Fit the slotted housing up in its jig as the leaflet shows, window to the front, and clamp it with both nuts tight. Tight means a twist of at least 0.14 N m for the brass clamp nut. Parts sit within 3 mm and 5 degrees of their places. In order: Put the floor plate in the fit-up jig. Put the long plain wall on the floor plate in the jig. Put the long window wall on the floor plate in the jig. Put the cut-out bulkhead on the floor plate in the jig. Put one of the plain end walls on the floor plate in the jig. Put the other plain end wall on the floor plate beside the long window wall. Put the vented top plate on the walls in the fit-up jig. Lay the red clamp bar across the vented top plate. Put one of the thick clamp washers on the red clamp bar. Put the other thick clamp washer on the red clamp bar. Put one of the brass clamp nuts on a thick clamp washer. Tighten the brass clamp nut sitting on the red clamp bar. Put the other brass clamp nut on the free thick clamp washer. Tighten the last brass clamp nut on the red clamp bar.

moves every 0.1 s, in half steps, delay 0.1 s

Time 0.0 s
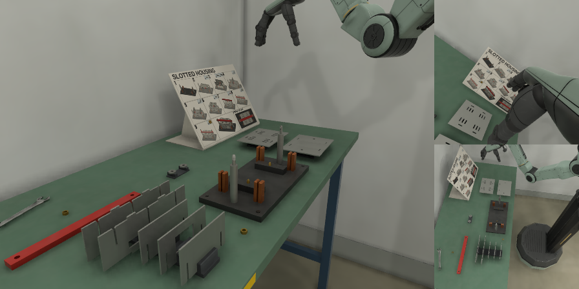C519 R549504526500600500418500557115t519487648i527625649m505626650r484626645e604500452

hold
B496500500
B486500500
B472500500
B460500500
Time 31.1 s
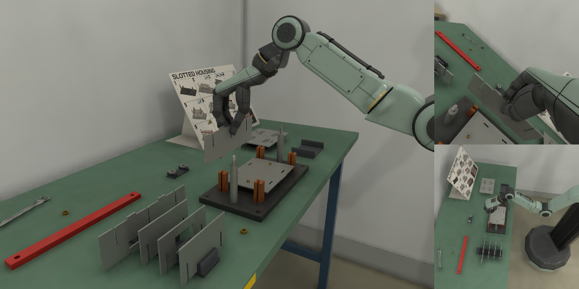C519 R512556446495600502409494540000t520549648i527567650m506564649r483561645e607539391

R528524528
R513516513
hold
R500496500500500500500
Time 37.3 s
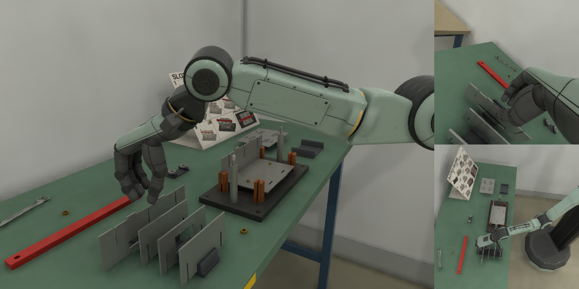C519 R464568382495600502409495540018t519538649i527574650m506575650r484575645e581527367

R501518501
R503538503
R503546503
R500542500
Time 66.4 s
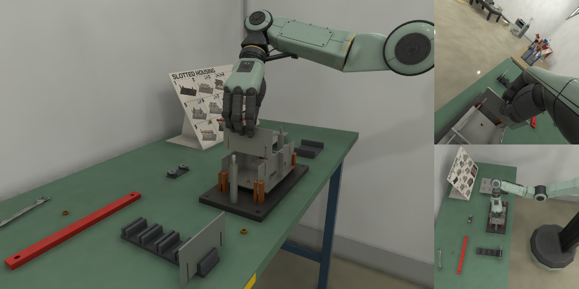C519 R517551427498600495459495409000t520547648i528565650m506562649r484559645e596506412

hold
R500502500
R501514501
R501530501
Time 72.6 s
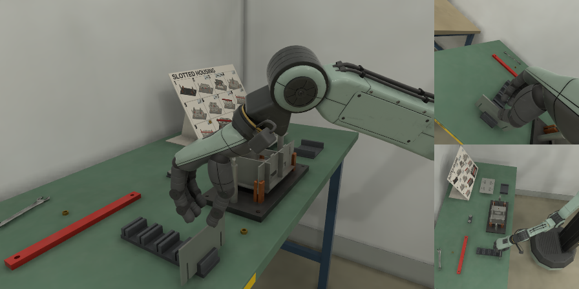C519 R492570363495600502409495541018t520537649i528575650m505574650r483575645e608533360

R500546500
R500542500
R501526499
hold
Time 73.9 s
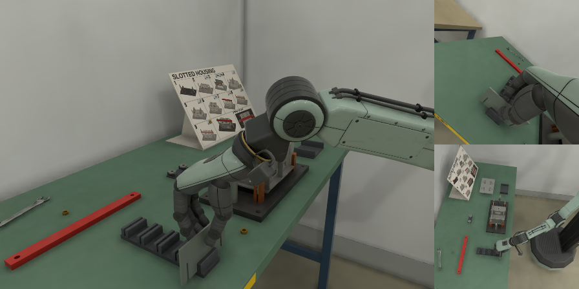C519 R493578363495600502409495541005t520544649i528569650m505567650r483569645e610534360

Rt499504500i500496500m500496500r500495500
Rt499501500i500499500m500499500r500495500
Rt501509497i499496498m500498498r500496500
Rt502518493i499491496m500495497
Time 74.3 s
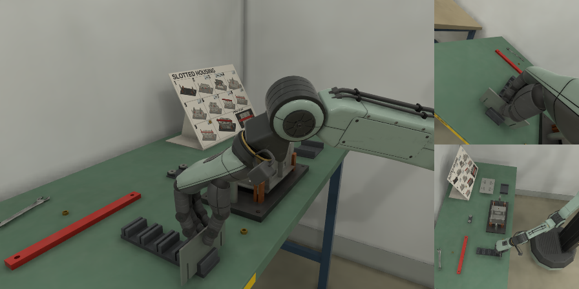C519 R492578363495600502409495541000t520546649i528567650m505564650r483563645e610534360

Rt503524489i499487494m500493496
Rt502522491
Rt502522491i499486495m501492496r501496498
R500494500
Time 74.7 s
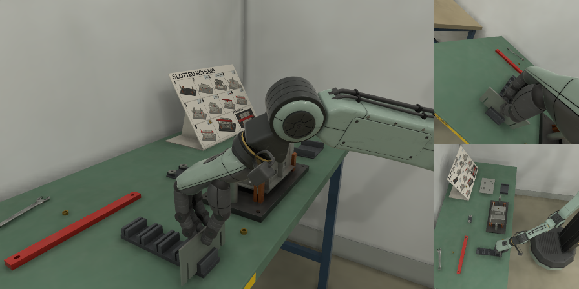C519 R492578363495600502409495541000t520549648i527566649m505563649r483561645e610534360

R501478504r501497499
R506458511500504500500
R514440531500516500500
R524428552500526500500
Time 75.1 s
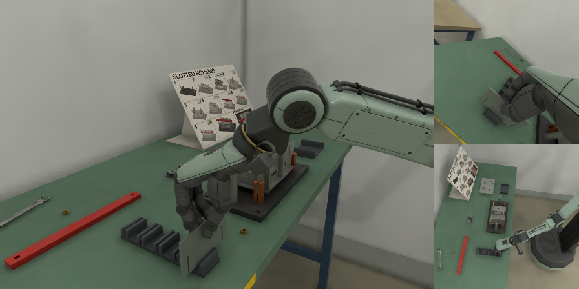C519 R493572365495600502410495543000t520548648i526566650m505563649r484560645e610534360

R531430568500534500500
R534438576501538499500
R534442579500540497500
R535442581500540497500
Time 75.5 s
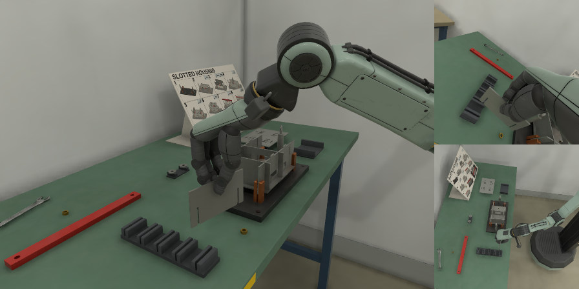C519 R500558380495600503424494565000t520548648i526566650m505563649r484560645e609533364

R537444582501540499500
R537446582501542499500
R538450586501542499500
R540458590500542497500
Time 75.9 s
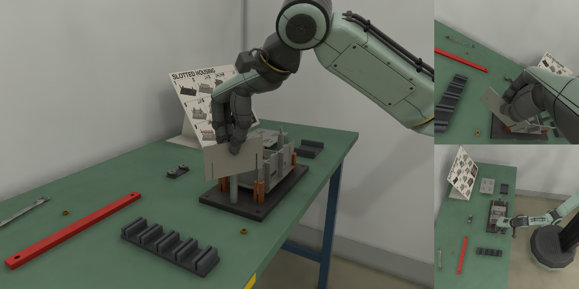C519 R508546398496600504447494585000t520548648i526566650m505563649r484560645e605531368

R541468592500544497500
R543476593501544499500
R541484595501544499500
R543492596501544499500
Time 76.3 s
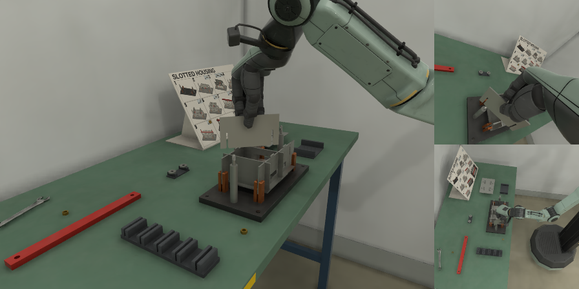C519 R517540418498600505477495597000t520548648i526566650m505563649r484560645e602528375

R543504596501542499500
R543512596501542499500
R544518595501540499500
R543522593501540499500
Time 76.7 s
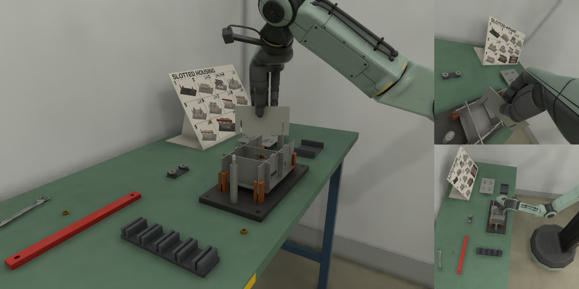C519 R527542439500600505509495599000t520548648i526566650m505563649r484560645e601525385

R540524590500538500500
R537524582500536500500
R530528561501526499500
R517528537503516500500
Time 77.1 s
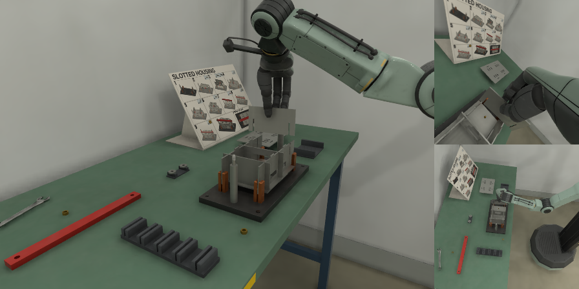C519 R536548459502600504538495593000t520548648i526566650m505563649r484560645e601522393

R507518516
hold
R501498499500500500500
hold
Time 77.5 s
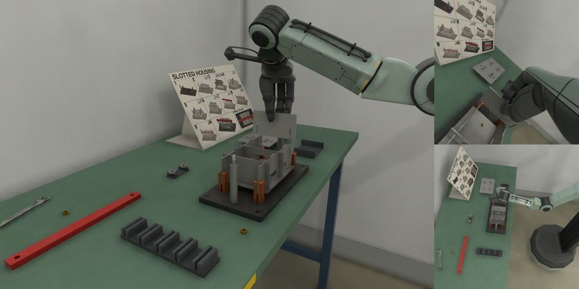C519 R537551461502600505540495591000t520548648i526566650m505563649r484560645e601522394

hold
R500504500503496500500
R499510499506494500500
hold
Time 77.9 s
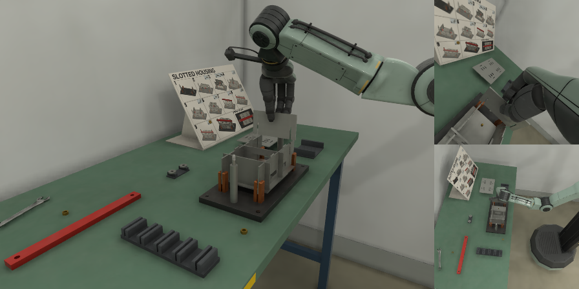C519 R537552461502600506539494592000t520548648i526566650m505563649r484560645e602523393

R500502500
R500514500
R500530500
R501538499
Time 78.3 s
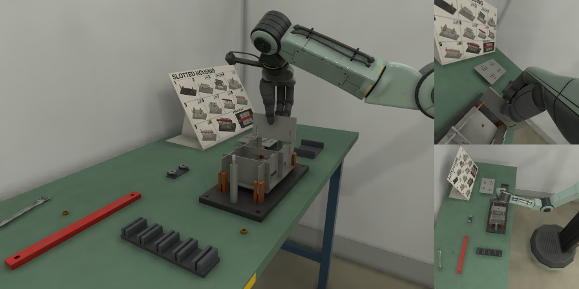C519 R537555461502600507538493592000t520548648i526566650m505563649r484560645e603524393

R501540499
R500540500
R500540500t502522491i500485494m500494497r500499500
R501536501
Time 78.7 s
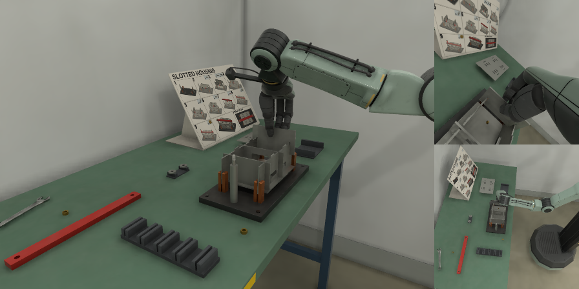C519 R537564461502600507538493592000t520548648i526566650m505563649r484560645e605525392

R500532500
R501524499
R501516499
hold
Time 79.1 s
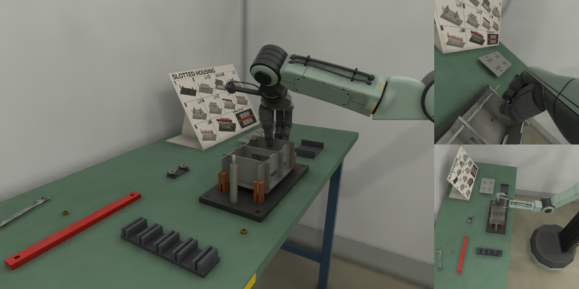C519 R537571461502600507538493592000t520548648i527566650m505563649r484560645e606526392

R500500500
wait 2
R500500500t501511496i500493497m501497499
Rt499500500i500499500m500499500r500499500
Rt500499500i500501500m500501500r500501500
hold
Rt500500499i500501500m500501500r500502500
Ri500501500m500501500r500502500
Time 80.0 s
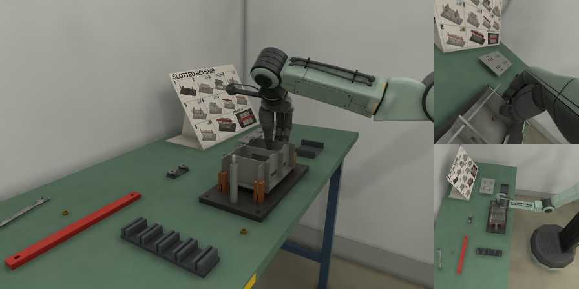C519 R537571461502600507538493592001t520546648i527568650m505564650r484561645e606526392

Rt500495500i500505500m500505500r500505500
Rt500493501i500506500m500507500r500509500
Rt500495501i500504500m500506500r500510500
R501500501i499500500m500507501
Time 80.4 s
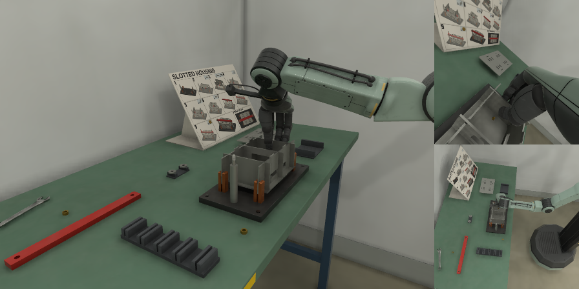C519 R537571461502600507538493592011t520540649i527574650m505568649r484570645e606526391

R501488504i500499500m500507501
R501470504i500499500
R501456504m500506501
R501454501m501500500
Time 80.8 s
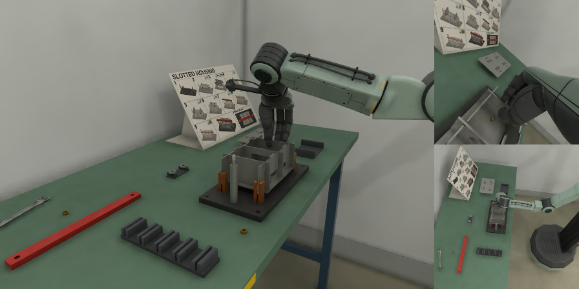C519 R537566461502600507538493592015t520540649i527572650m505575650r484573645e605526392

R500464500m500498500
Rm500497500
R500496500
hold
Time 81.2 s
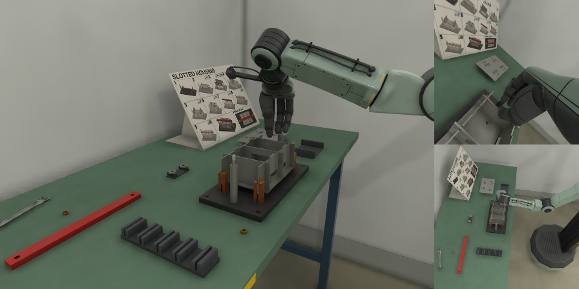C519 R537561461502600507538493592013t520540649i527572650m505572650r484573645e604525392

hold
R506488514507486501500t499497500i500503500m500503500r500503500
R514476531517472503500
R523470542523464506500
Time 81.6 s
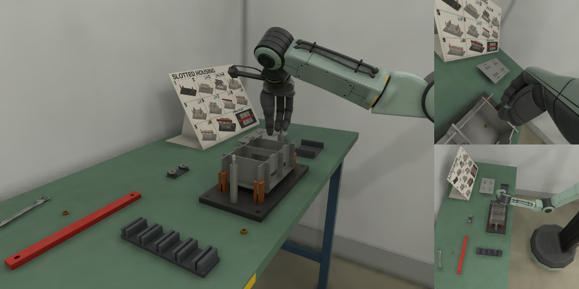C519 R538559465500599513529487595018t519538649i527575650m505575650r484575645e608529391

R527470549525458506500
R530474555528456506500
R528478557528456506500
R528482559527454507500
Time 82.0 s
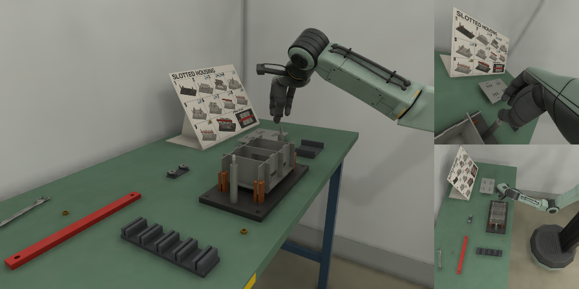C519 R543552477489595530498469595019t519537649i527575650m505575650r484576645e623538390

R530486561528454508500
R534490562528456508500
R533494561528456508500
R527496555524462507500
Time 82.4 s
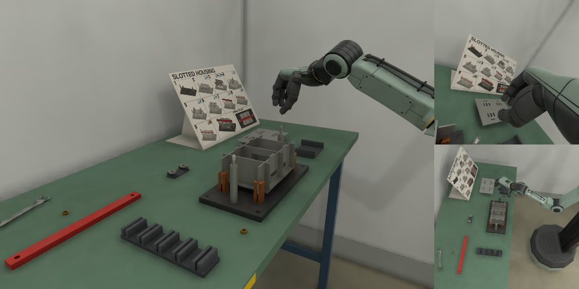C519 R550550493471586543466449579019t519537649i527575650m505575650r484576645e638544390

R524498547521468507500
R521500544518472507500
R520502540514476506500
R517500534513478504500
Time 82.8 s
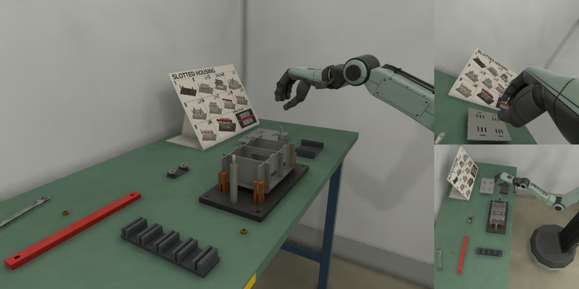C519 R554549502459579546453439564019t519537649i527575650m505575650r484576645e644545392

R516500530513480504500
R516500530513482504500
R516502530511482503500
R514502531511480503500
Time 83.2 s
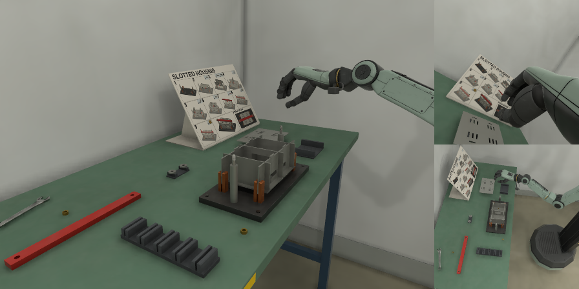C519 R556549507452574546447433552019t519537649i527575650m505575650r484576645e647544397

R514502531511480503500
R514500531511480503500
R516500530511480503500
R516500533513478504500
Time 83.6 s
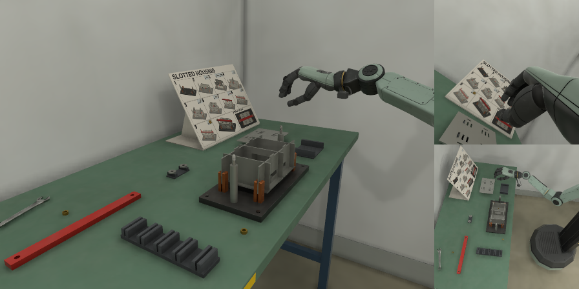C519 R559549514443569545442428538019t519537649i527575650m505575650r484576645e648541404

R517502537514476503500
R514500534513480504500
R509498520
hold
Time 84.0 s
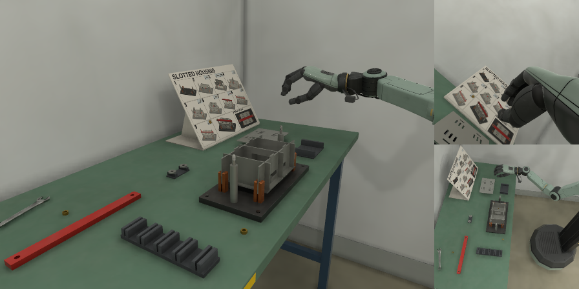C519 R562549521436564542440424524019t519537649i527575650m505575650r484576645e649537413

hold
hold
hold
R500504500
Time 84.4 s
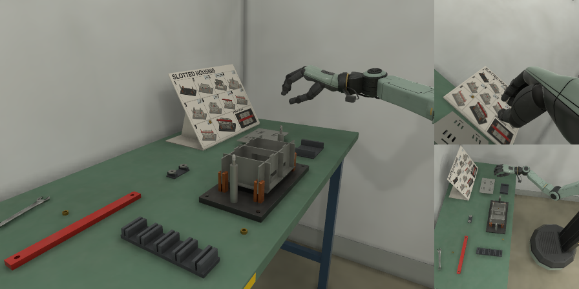C519 R562549520436564542440424524019t519537649i527575650m505575650r484576645e649537413

R500514500e500514500
R500528497e500530500
R499542499e500538500
R500550500e499538501
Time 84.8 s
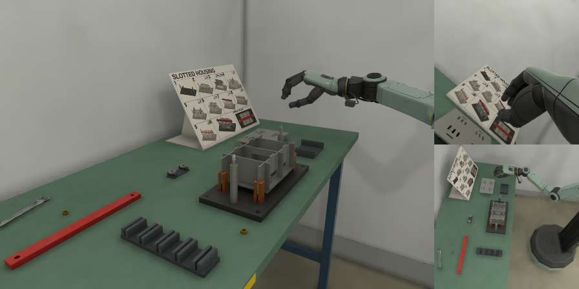C519 R562555520436564542440424524019t519537649i527575650m505575650r484576645e649542413

R500544500e501538501
R500538500e500538500
R500536500e499538501
R500540500e500538503
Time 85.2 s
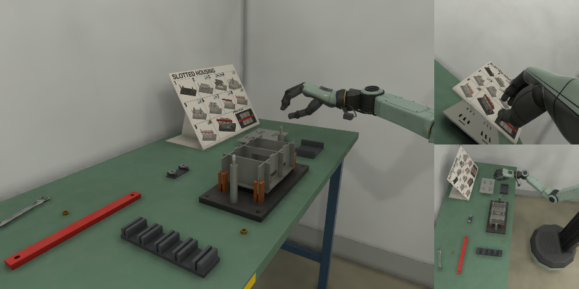C519 R562564520436564542440424524019t519537649i527575650m505575650r484576645e649550413

R500538500e500538500
R500536500e500538500
R500536500e500538500
R500532500e500538500
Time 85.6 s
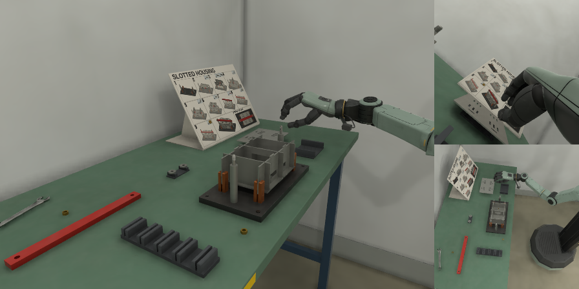C519 R562573520436564542440424524019t519537649i527575650m505575650r484576645e649559413

R500520500e500534500
hold
hold
hold
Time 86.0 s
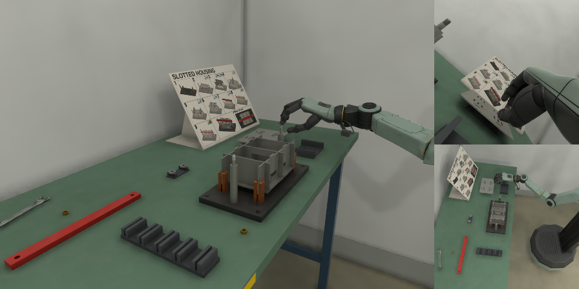C519 R562575520436564542440424524019t519537649i527575650m505575650r484576645e649563413

hold
hold
R496520501501498499500
R492540503
R490548504
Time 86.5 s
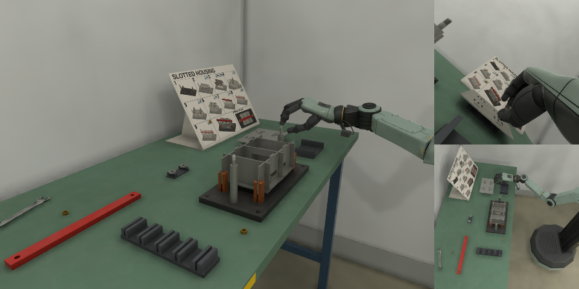C519 R561578521436564542439424523019t519537649i527575650m505575650r484576645e648563414

R492542506
R496526504
hold
R500500500
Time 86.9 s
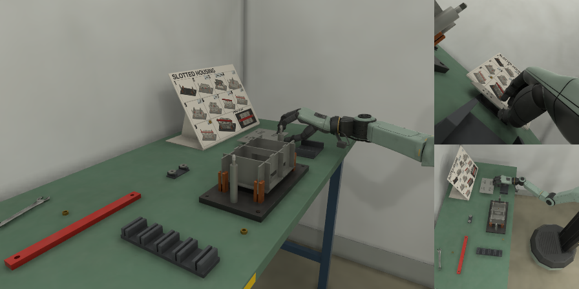C519 R559585522436564542439424523019t519537649i527575650m505575650r484576645e647561415

hold
R499502501
R487508507
R477514514
R472512517
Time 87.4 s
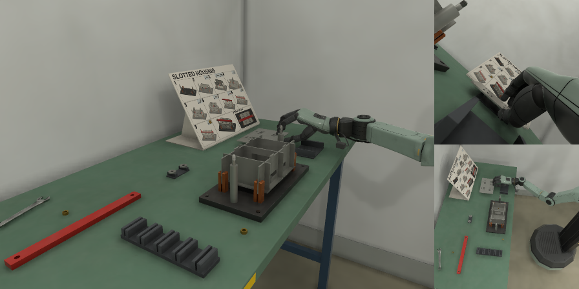C519 R558587523436564542439424523019t519537649i527575650m505575650r484576645e645559418

R472506517
R482500510
hold
R500498500
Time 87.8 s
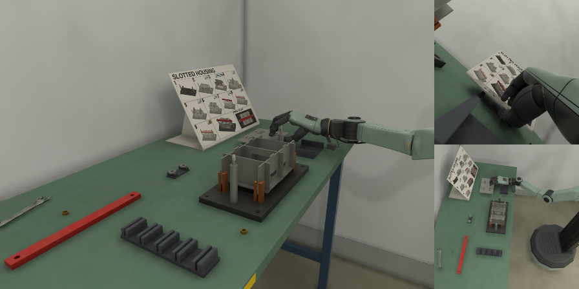C519 R553588525436564542439424523020t519536649i527575650m505575650r484576645e643556421

Rt501501500
Rt501502500i500498500m500498500r500498500
Rt500502500i500495500m500495500r500495500
Ri500495500m500495500r500495500
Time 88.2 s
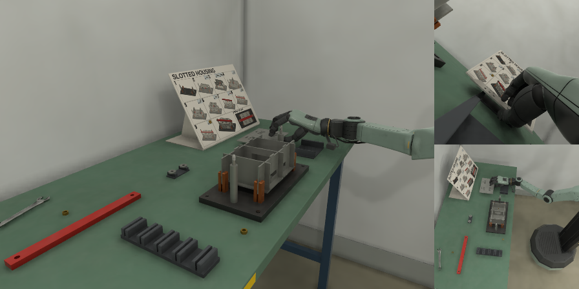C519 R553588526436564542439424523018t520536649i527573650m505573650r484574645e643556421

Ri500494500m500494500r500495500
Ri500494500m500494500r500495500
R500500500i500494500m500494500r500495500
Ri500499499m500494499r500495500
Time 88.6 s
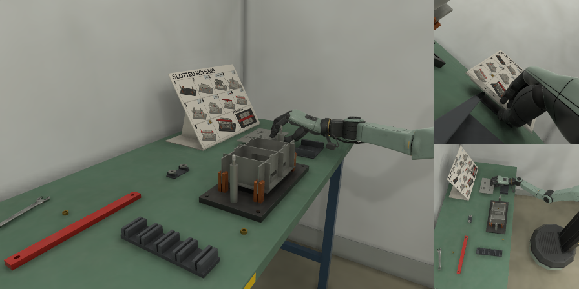C519 R553588526436564542439424523012t519535649i527567651m505566651r484567646e643556421

Rt502519494i500491496m500496497r500494500
R500502500499502499500t504535487i499483492m501493495
Rt505545480i499478490m501488493
R500500500t505540482i499477489m501487493
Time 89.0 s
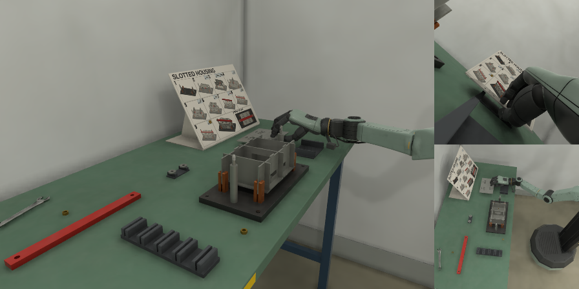C519 R553587525435563542440423523005t520543647i525566650m505568650r484561646e643557421

R497490503t505535484i501475489m501484492
R494472508499500496500i504475489r501493497
R486450514t505532485i503475488
R475432520t504533485i501473488m502486493
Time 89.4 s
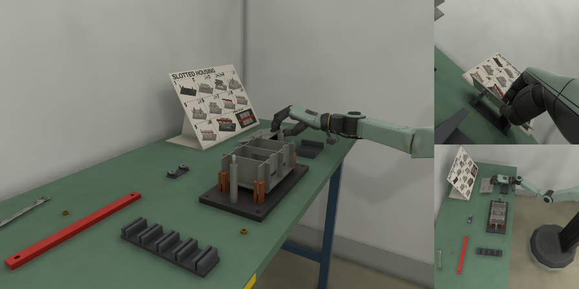C519 R552580527435564542440424523000t520546647i525564649m505562648r484558644e642556422

R463428525
R456430527
R467426513
R483420492
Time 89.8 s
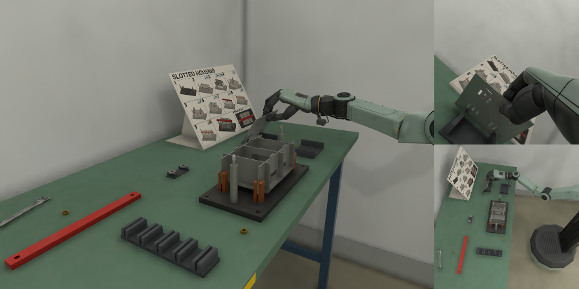C519 R544566532437565542438425523000t522548647i528564650m507561649r484559645e637550427

R489436458
R486456429t501531485r501494497
R483470418
R483470421
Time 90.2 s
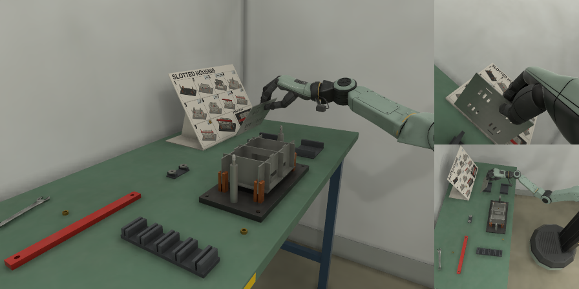C519 R541555519437565542438425523000t522548647i528564650m507561649r484559645e638557418

R484472419
R484470419
R484470419
R483470421
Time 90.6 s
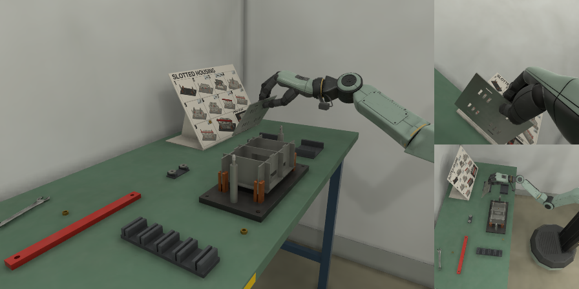C519 R537550502437565543438425523000t522548647i528564650m507561649r484559645e638564407

R483472421
R484472419
R484470419
R484470419t500531485i498474486m499490494
